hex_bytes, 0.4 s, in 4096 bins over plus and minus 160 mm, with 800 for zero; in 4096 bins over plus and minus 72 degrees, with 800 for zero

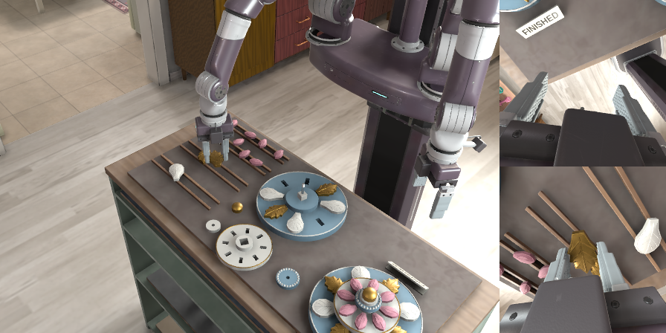R -93 882 1052, 0 100 1, -98 0 -19, 40. L 403 794 802, 0 100 0, -12 0 99, 94. Base. Camera 1834, 0 66 75, 100 0 0

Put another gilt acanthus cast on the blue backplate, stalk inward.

A2741D7F48037F4715A017FF7FB802800800800000800800800
